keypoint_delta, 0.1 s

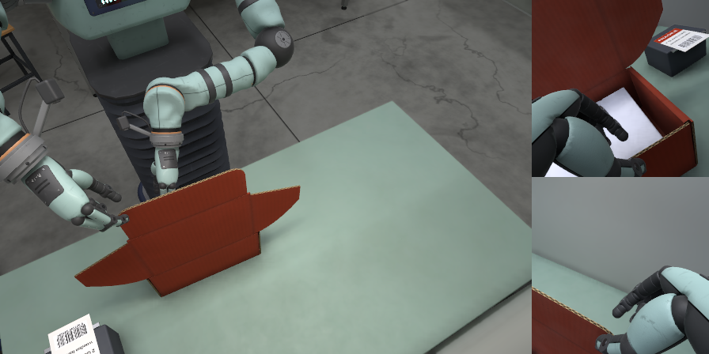R -212 443 265, 41 86 30, 46 9 -88, 12, tips 12 22 105, 13 58 105, 5 37 62. L -239 672 427, -34 93 -16, -42 0 91, 13, tips 13 -21 104, 13 -58 105, 5 -37 63. Base. Camera 800, -2 82 58, 100 2 0

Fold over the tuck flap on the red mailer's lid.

R508516505505501493499500505t500505500i500497500m500500500 L500515500503499494498499505t500496500i500504500m500500500 B500500500
